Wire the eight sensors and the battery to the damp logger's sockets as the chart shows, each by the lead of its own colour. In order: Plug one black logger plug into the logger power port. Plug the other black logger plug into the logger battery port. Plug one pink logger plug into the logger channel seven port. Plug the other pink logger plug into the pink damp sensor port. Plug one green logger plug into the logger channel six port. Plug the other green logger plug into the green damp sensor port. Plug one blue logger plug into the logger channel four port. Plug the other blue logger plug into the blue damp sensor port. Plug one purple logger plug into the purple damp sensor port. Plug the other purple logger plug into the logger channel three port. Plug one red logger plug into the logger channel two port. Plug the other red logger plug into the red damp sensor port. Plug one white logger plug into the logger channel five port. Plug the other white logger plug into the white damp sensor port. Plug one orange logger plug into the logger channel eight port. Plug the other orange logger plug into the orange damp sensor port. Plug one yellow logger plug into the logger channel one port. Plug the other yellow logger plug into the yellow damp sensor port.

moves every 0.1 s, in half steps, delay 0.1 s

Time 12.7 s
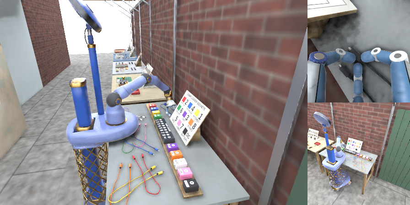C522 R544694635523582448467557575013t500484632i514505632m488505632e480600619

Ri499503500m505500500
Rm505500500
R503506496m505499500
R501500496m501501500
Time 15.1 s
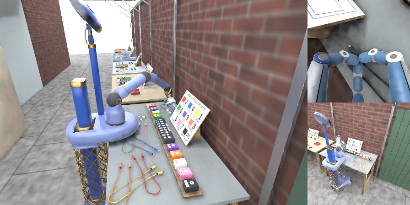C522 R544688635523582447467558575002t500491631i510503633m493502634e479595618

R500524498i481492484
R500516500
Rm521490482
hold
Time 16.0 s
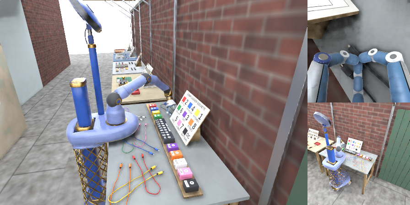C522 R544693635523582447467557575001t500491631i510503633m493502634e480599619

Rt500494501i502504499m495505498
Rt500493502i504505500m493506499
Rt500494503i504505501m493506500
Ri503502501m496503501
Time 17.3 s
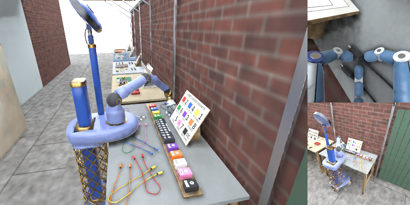C522 R544691635523582447467557575025t500480633i518510633m482510632e480598619

R493466517
R492464519
R492464519
R493472513
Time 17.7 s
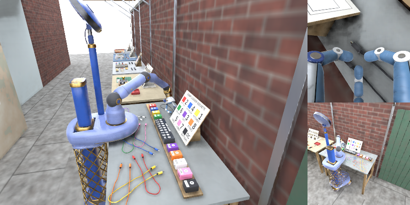C522 R542684639523582448467557575025t500480633i518510633m482510632e478595619

R494480509
hold
R500498502
hold
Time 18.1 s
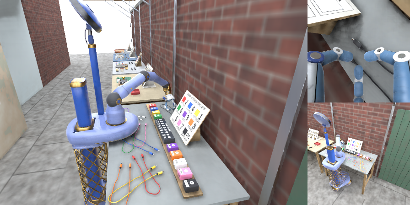C522 R541681641523582447467557575025t500480633i518510633m482510632e477595620

hold
R503508493500502500500
R507520485500506500500
R510532478500508500500
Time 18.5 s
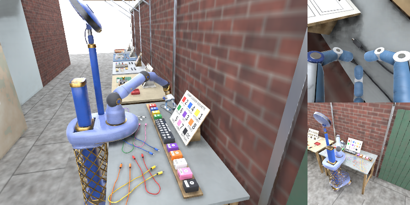C522 R542682640523582447468557575025t500480633i518510633m482510632e478596619

R513538474500508500500
R513538474500508502500
R510536478
R507532487500502500500
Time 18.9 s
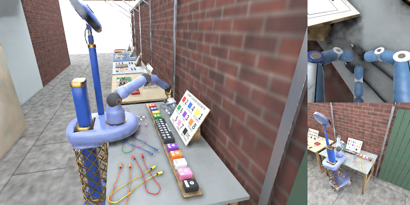C522 R544690635519582446472557577025t500480633i518510633m482510632e482601618

R503524493
R501516496
R501516494t500504500i497500500m501501501
R501518494t500506500i496500501m503500502
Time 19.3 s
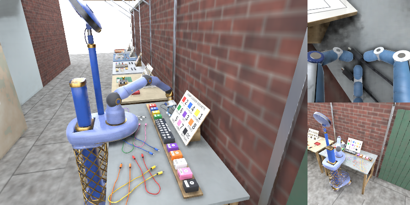C522 R545694634519582446472557578023t500480633i518508632m482508631e482602618

R501518494
Rt500499500i495501501m504501501
Rt500499500i495500500m505500500
Ri495500500
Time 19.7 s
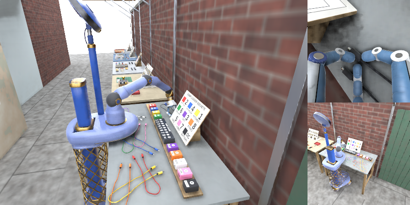C522 R545694634519582447473557578017t500483632i515505632m484506632e482603618

Ri495501501m505501501
Ri499503500m505501501
Rm505501501
R502512492m505501500
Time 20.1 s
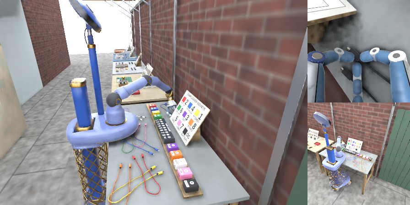C522 R545694634519582447472557578013t500482632i513504632m488503632e482603618

R501506494m505501501
R501496494i500503501m505500501
R501482494t500502499i497501499m503500498
R498462498t500504498i495499498m504499496
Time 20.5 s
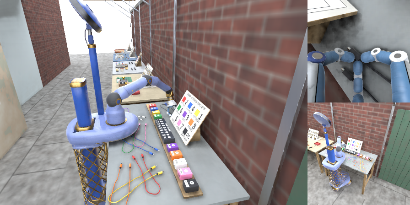C522 R545694633518582446472557577011t500482632i513506632m492503633e482602618

R498450500t500505498i493497497m505498496
R500456500t500504498i493497496m506498496
R502468500t500503499i493497496m507498496
R500482500t500502499i492497495m508498495
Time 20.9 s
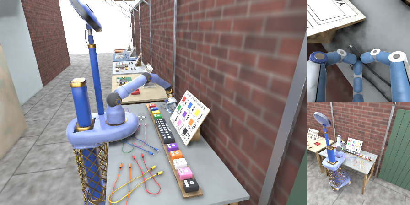C522 R545684633519582446472557577006t500487630i512505632m493501632e481596617

Rt500503499i491496495m509498494
Rt500504499i490496494m510497494
Ri489496493m511497493
R500496500502502498500t500504498i488495492m512496492
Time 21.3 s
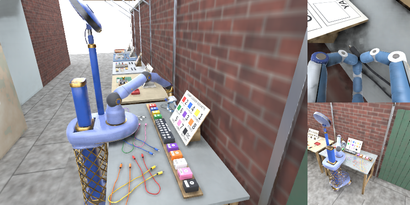C522 R545683633519582446472557577004t500489630i512505632m493501632e481595617

R495482503505504495500t500505497i488495493m513496491
R488460508508506491500i488495492m513495490
R479424514515510485500t500506496i487495491m514495489
R470390521525516478500t500507496i486494490m515494489
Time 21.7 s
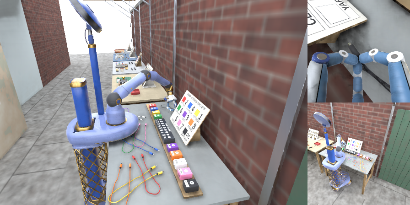C522 R543677634521583449478555581002t500490630i510503632m493501632e477585615

R463366523532520474500m516494488
R460352527534522472500t500508495i485493489m516493487
R460346527536524474500t500509494i483493487m517493485
R463340525539526475500t500510494m518492485
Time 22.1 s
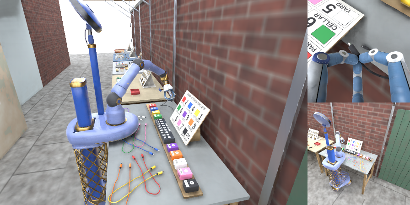C522 R536647640533588466500536593002t500490631i510503632m494501633e462560604

R469336523541526477500t500510493i482492486m519492484
R473336523543526480500t500511493i481492485m519492483
R477334522544526482500
R480336519544524484500t500511492i481491484m520491482
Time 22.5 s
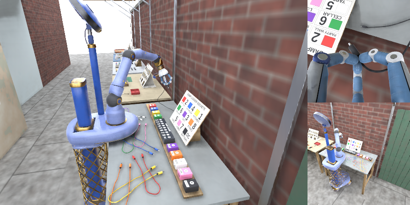C522 R529612646544589488523502597002t500491631i510504633m494501633e449547590

R483334513545524486500
R484338509547524489500
R480336506551524489500
R476338499551522491500
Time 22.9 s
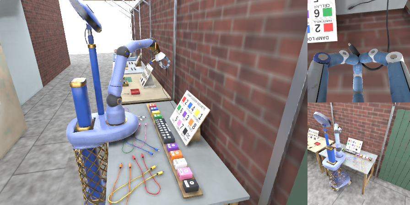C522 R526576650553584510538466586001t500491631i510504633m494501633e442541581

R475338493555520490500
R474344485557518489500
R472354466553514490500
R472368446547510491500
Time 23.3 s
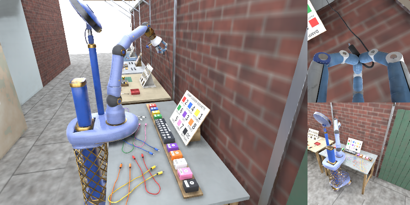C522 R521545649560573531545436562001t500491631i510504633m494501633e438539574

R475392418532508494500
R476412392516504499500
R480440374
R484462360497500504500
